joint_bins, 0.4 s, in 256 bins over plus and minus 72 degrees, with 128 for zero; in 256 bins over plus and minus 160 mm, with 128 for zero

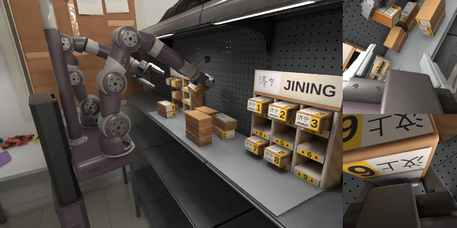R joints 3 5 10 107 -72 -15 -89, 591 -156 253, 87 21 -45, -2 91 41, 73. L joints -12 -18 2 132 -109 -32 46, 381 4 280, 57 -64 -52, -77 -20 -61, 91. Torso joints 800. Base. Camera -146 -903 423, 53 79 -31, 82 -57 -6

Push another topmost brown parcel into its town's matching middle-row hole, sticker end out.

108 101 150 125 176 171 144 188 128 132 120 132 128 128 128 247 126 128 128 128
